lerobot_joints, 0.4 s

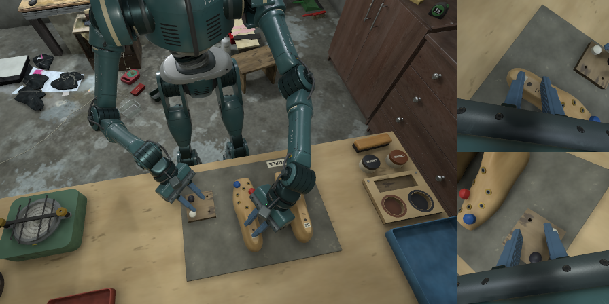R joints 28 24 -33 98 -138 69 -7, 537 -96 867, 46 45 -77, 68 -73 -2, 35. L joints 65 9 -51 40 -104 68 -53, 659 47 900, 20 -54 -82, -94 -34 -1, 26. Torso joints 418. Base. Camera 833 -33 1599, -52 8 -85, 22 97 -4
{"right_j1.pos": 28.1, "right_j2.pos": 24.5, "right_j3.pos": -33.0, "right_j4.pos": 98.5, "right_j5.pos": -137.6, "right_j6.pos": 69.0, "right_j7.pos": -7.5, "right_grip.pos": 32, "left_j1.pos": 65.3, "left_j2.pos": 8.8, "left_j3.pos": -51.3, "left_j4.pos": 40.4, "left_j5.pos": -104.4, "left_j6.pos": 68.1, "left_j7.pos": -53.0, "left_grip.pos": 24, "t1.pos": 418.5, "forward.pos": 0.0, "left.pos": 0.0, "turn_left.pos": 0.0}

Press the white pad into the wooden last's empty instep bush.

{"right_j1.pos": 31.2, "right_j2.pos": 25.6, "right_j3.pos": -32.7, "right_j4.pos": 95.4, "right_j5.pos": -137.3, "right_j6.pos": 73.1, "right_j7.pos": -6.4, "right_grip.pos": 32, "left_j1.pos": 65.1, "left_j2.pos": 8.2, "left_j3.pos": -51.6, "left_j4.pos": 39.1, "left_j5.pos": -104.7, "left_j6.pos": 67.6, "left_j7.pos": -53.6, "left_grip.pos": 23, "t1.pos": 418.1, "forward.pos": 0.0, "left.pos": -0.2, "turn_left.pos": 0.0}
